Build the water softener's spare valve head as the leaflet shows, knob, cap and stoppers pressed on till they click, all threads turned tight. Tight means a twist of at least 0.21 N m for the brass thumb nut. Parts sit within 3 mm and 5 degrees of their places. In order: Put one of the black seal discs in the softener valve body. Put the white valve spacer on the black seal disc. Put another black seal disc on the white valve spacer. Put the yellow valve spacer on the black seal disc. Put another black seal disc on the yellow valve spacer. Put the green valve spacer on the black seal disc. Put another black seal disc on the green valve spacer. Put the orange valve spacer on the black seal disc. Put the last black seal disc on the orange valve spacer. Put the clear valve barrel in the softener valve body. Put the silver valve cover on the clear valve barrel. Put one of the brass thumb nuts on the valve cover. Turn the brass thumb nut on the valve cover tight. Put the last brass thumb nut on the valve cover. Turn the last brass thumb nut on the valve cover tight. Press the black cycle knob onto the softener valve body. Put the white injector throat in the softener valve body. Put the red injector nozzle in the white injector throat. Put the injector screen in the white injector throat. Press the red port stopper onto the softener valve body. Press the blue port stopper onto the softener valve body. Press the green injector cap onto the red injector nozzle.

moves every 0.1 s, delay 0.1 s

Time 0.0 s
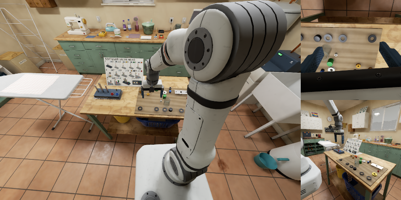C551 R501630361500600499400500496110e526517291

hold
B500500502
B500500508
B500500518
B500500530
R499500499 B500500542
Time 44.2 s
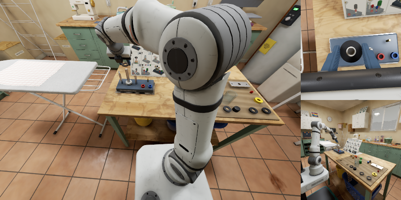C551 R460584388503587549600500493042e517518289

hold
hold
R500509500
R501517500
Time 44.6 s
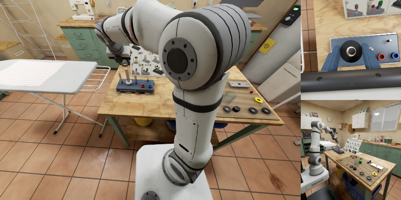C551 R460584388503587549600501493042e517518289

R500519501
R500515500
R500511500
R500511500
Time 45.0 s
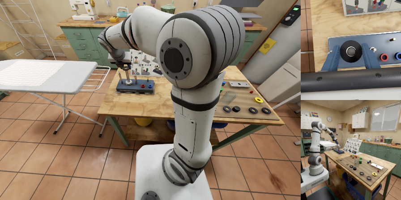C551 R460592388503587549600500493042e516519290

R501517500
R500523500
R500528499
R500531499
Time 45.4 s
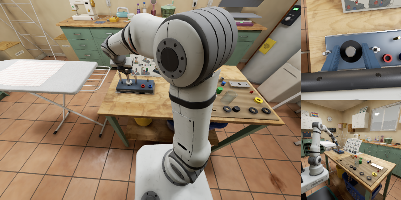C551 R460600388503587549600500493042e514519291

R500532500
R500531500
R500526500
R500519500
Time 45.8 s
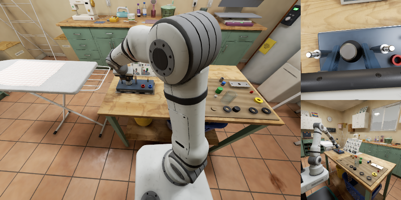C551 R460612388503587549600500493042e512521295

R500510500
hold
hold
R500502499499499499512
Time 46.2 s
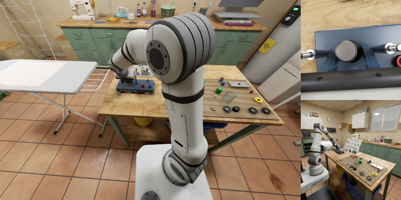C551 R460617388503587550600501493042e510522296

hold
hold
hold
hold
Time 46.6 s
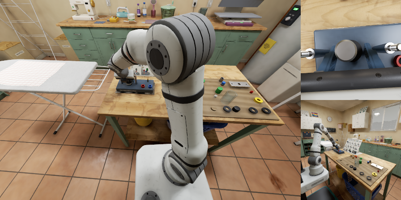C551 R460617388503587549600500493054e510522296

hold
R500494496
R499486489
R500476480
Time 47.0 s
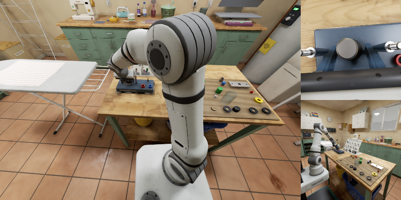C551 R460616387503587549600500493054e511521296

R501468473
R513470474500503500500
R532481480500507500500
R547493487500510500500
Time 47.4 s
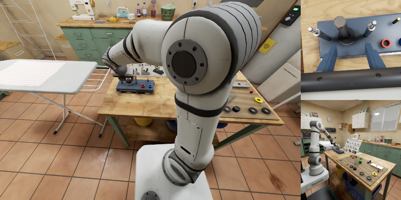C551 R464604377505587550600500490054e517517286

R554499491500510500500
R556501493500510500500
R556501494499511500500
R556501494499512499500
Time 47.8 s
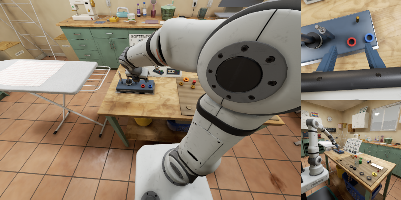C551 R487603373511587548597501476054e528515276

R556501494500513499500
R556500494500512499500
R556500494500512499500
R556500494500512500500
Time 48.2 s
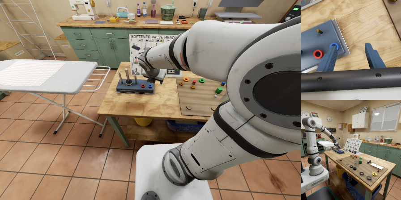C551 R511604370520587545591500459054e534514268

R556500494500511500500
R557500494500511499500
R557500494500512499500
R556500494500512499500
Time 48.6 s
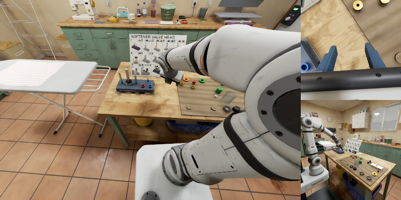C551 R535604367527587541583501444054e536514261

R556500494500511499500
R556500494500511499500
R557500494500512499500
R557500494500512499500
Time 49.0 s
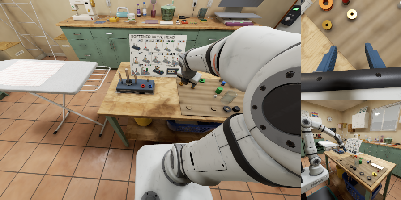C551 R559604365533587536573501431054e534515259

R557500493500511499500
R556500493500511499500
R556500494500512499500
R557500494499512499500
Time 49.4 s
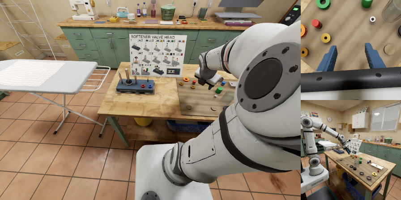C551 R583604362539587530560501420054e533514264

R557500493499511499500
R556500493500511499500
R556500493500512499500
R557500494500512499500
